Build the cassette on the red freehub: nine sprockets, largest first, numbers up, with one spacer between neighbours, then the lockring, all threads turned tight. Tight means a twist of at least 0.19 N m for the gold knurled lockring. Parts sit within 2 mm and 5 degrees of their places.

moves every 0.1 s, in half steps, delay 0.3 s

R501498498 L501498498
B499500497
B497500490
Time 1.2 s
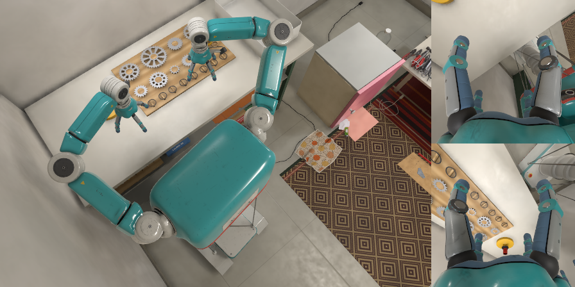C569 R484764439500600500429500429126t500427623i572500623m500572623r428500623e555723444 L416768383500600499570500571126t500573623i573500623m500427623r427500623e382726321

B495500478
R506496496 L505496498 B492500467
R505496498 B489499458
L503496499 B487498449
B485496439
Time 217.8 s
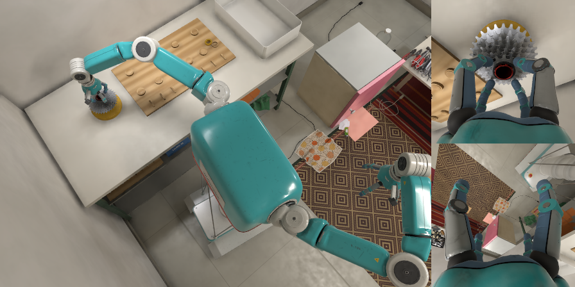C569 R640764314500600501453499588126t500427623i572500623m500572623r428500623e624723245 L363805432500600502432502427050t500532623i531500623m500469623r468500624e433738441

L547480530500498500500
L571488546500496500500
L587494554498496499500
L592498557498496499500
L591504559499494497500
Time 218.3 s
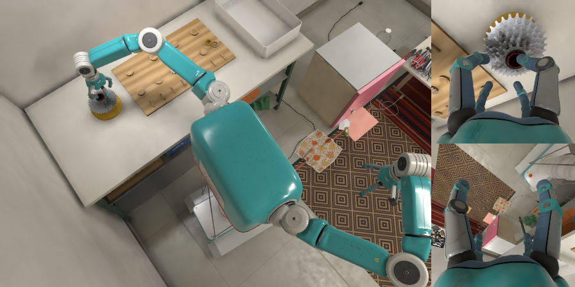C569 R640763314500600501453499588126t500427623i572500623m500572623r428500623e624723245 L372800438499600503433501426063t500538623i538500623m500462623r462500624e442735453

L590514556499494497500
L589522555498494499500
L589526555500492500500
L589530555500492500500
L587532554498494499500e592530530
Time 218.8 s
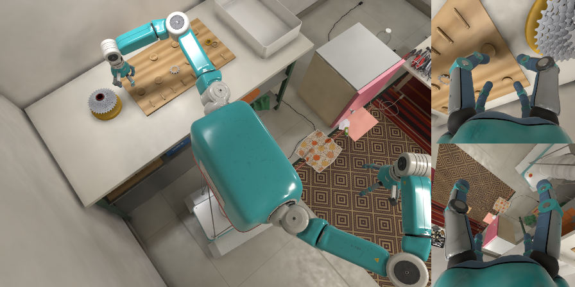C569 R640764314500600501453499588126t500427623i572500623m500572623r428500623e624723245 L398803454499600501437501423063t500538623i538500623m500462623r462500624e467741473

L586530556499494497500
L588526557499494497500
L590522556498494499500
L590514556498494499500
L588510557500494500500
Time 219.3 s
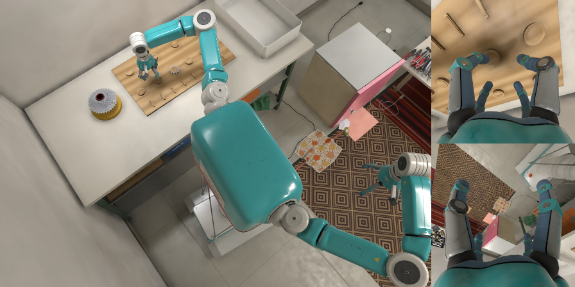C569 R640763314500600501453499588126t500427623i572500623m500572623r428500623e624723245 L422812469500600501442500419063t500538623i538500623m500462623r462500624e494748480

L570512544500494500500
L547518530
L523522516501496498500
L508518506
L500510500
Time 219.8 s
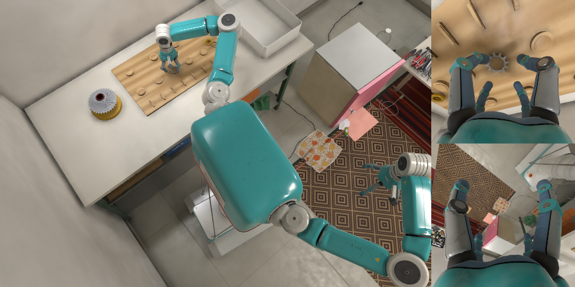C569 R640764314500600501453499588126t500427623i572500623m500572623r428500623e624723245 L443817482499600500446499416063t500538623i538500623m500462623r462500624e515751479

L498504499
hold
L498498499
hold
hold
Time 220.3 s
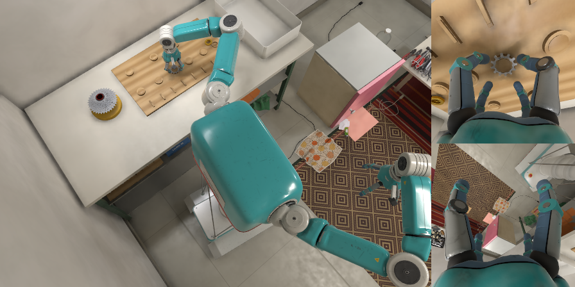C569 R640764314500600501453499588126t500427623i572500623m500572623r428500623e624723245 L444820483500600500447500415063t500538623i538500623m500462623r462500624e515751479

hold
L498508499498502499500
L498518499498506499500
L498520499500508500500
L501518498502510501500
L499514497500508500500
L498510499500506500500
L498504499500504500500
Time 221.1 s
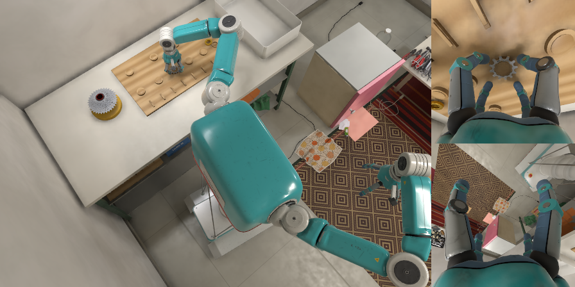C569 R640764314500600501453499588126t500427623i572500623m500572623r428500623e624723245 L444824483500600500443500418063t500538623i538500623m500462623r462500624e515753479

L500500500
hold
Lt500496500i496500500m500505500r505500500
Li495500500r506500500
Lt500495500i495500500m500505500
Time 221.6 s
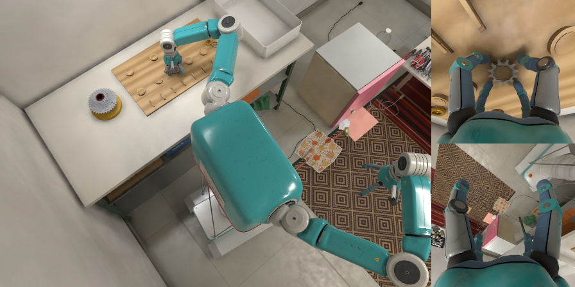C569 R640764314500600501453499588126t500427623i572500623m500572623r428500623e624723245 L444826483500600500440500420063t500538623i538500623m500462623r462500624e514754479

Lt500495500i495500500m500506500r506500500
Lt500495500i495500500
Lt500499500i498500500m500502499r503500499
Lt500498500i496500499m500504499r505500499
hold
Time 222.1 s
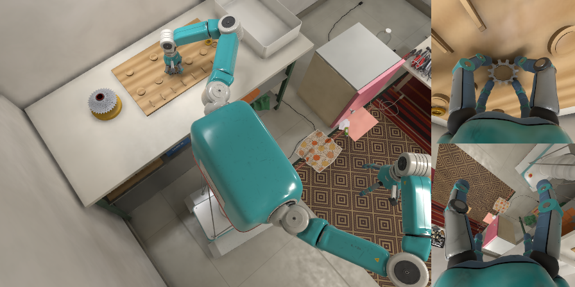C569 R640764314500600501453499588126t500427623i572500623m500572623r428500623e624723245 L444826483500600500440500420050t500532623i532500623m500469623r469500624e514754479

Lt500498499r504500499
hold
hold
L498490499
L498480499
L496468496
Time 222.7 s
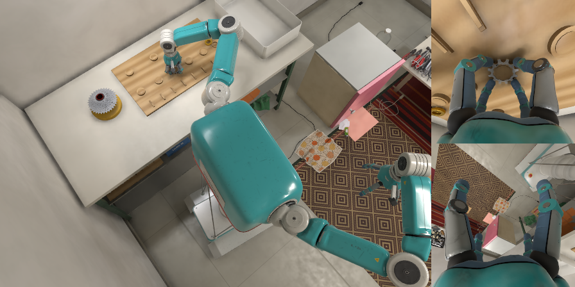C569 R640764314500600501453499588126t500427623i572500623m500572623r428500623e624723245 L444826483500600500440500420048t500531623i531500623m500470623r470500623e514754479

L485458490
L458458472
L432464457t500498500i497500499m500503499r503500499
L417474447
L430486456500502500500t500501500i500500501m500501500r500500501e433500505
